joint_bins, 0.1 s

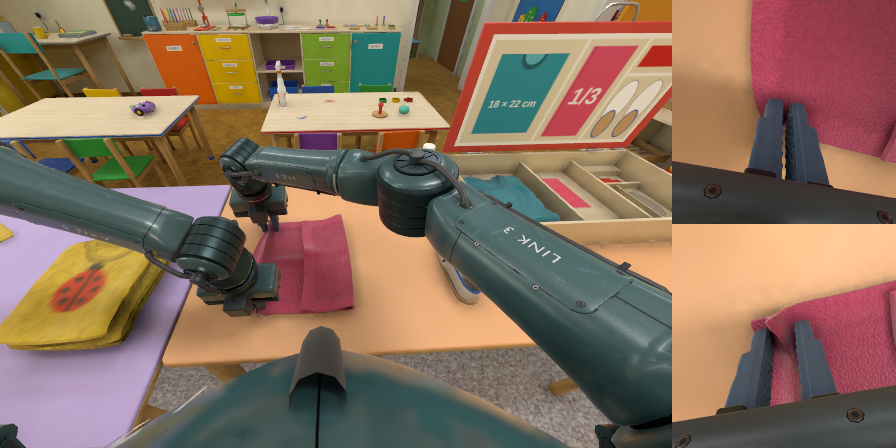R joints 86 -19 -101 42 -95 76 -119, 537 136 17, 19 -1 -98, 2 -100 2, 18. L joints 109 35 -126 134 -106 63 -79, 334 132 17, 17 0 -99, 2 -100 0, 5. Torso joints 255. Base. Head -3 45. Camera 110 -4 445, 71 -4 -71, -5 -100 0

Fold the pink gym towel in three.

128 129 128 129 128 128 128 29 128 128 128 128 128 128 128 15 128 128 128 128 128 128
